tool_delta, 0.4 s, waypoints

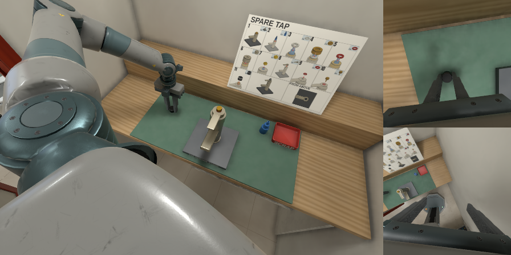R 417 -59 93, 12 99 -7, 54 -12 -83, 128. L -101 692 588, 0 100 0, 91 0 -42, 31. Base. Head 44 56. Camera 717, 0 83 56, 100 0 0

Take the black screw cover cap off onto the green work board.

R500500500 L500500501500500500516 E499500
